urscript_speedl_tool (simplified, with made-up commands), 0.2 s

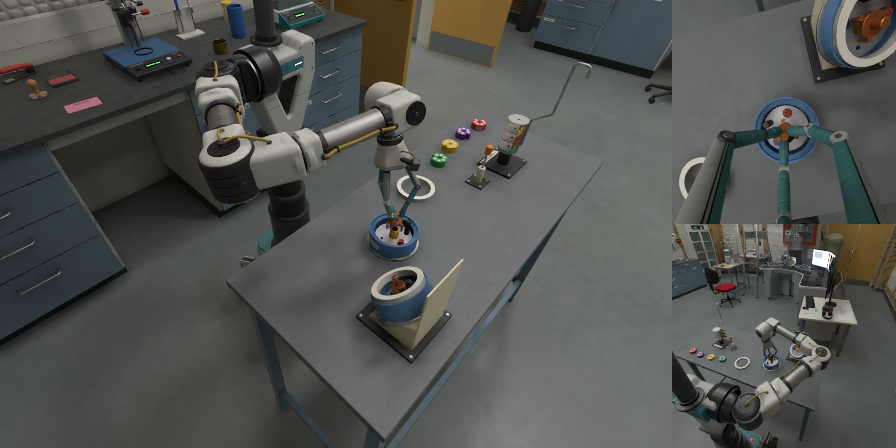R 158 661 691, 17 97 -16, -98 16 -6, 9, tips 0 -9 200, 10 6 199, -10 6 200. Base. Camera 767, 0 71 70, 100 0 0

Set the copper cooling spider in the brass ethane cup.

speedl(in_tool([-0.009, 0.008, 0.048, -0.05, 0.00, 0.00]), a=5)
rq_move(255)
set_thumb([0.000, 0.000, 0.000])
set_index([0.000, 0.000, 0.000])
set_middle([0.000, 0.000, 0.000])
set_base([0.000, 0.000, 0.00])
